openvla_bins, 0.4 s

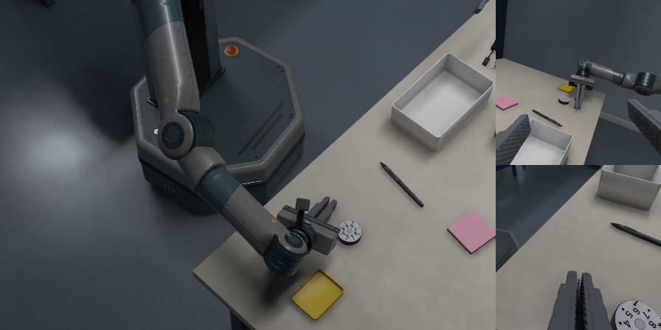R 181 89 1852, 41 -33 85, 88 39 -27, 6. L 460 -391 1846, -50 82 -27, -84 -54 -9, 128. Camera 1640, -3 -53 -85

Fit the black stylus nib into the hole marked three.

128 128 128 128 128 128 7 128 128 128 128 128 128 255
